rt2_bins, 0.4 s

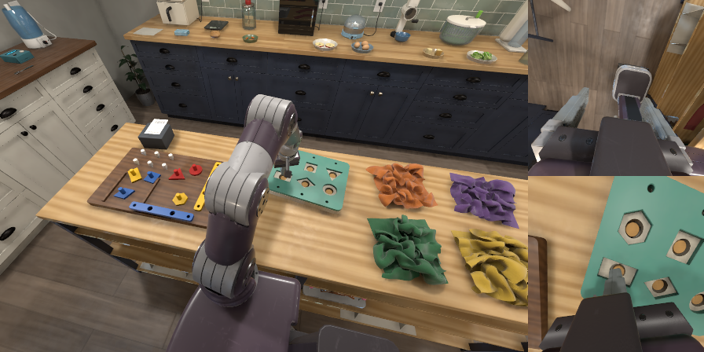R -4 -654 69, 6 -18 -98, -93 -37 1, 0. L 316 231 187, 0 0 -100, 0 -100 0, 94. Base. Head -78 51. Camera -44 -76 752, 13 -61 -78, -98 -21 0

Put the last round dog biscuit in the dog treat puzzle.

0 127 130 127 91 113 146 255 128 128 128 128 128 128 0 128 128 128 128 128
